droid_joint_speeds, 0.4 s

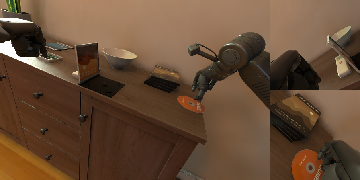R joints 139 66 -79 91 64 -99 54, 624 -470 56, 2 -2 -100, 79 -62 3, 35, tips 15 12 111, 15 81 112, 6 44 74, -10 40 66, -22 39 60. L joints 135 26 -87 67 89 -33 10, 815 36 104, 46 -34 -82, -66 50 -57, 0, tips 21 -44 81, 18 -47 124, 6 -43 74, -10 -40 66, -22 -39 60. Torso joints 19. Camera 338 -42 261, 76 -44 -47, -39 -90 21

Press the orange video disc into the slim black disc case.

[-0.09, 0.09, 0.00, 0.08, -0.02, 0.08, 0.03, 0.63, 0.000, 0.000, 0.000, 0.000, 0.000, 0.000, 0.000, 0.000, 0.000, 0.000, 0.000, 0.000, 0.000, 0.000, 0.000, 0.00, 0.00, 0.00, 0.00, 0.00, 0.00, 0.00, 1.00, 0.000, 0.000, 0.000, 0.000, 0.000, 0.000, 0.000, 0.000, 0.000, 0.000, 0.000, 0.000, 0.000, 0.000, 0.000, 0.000]
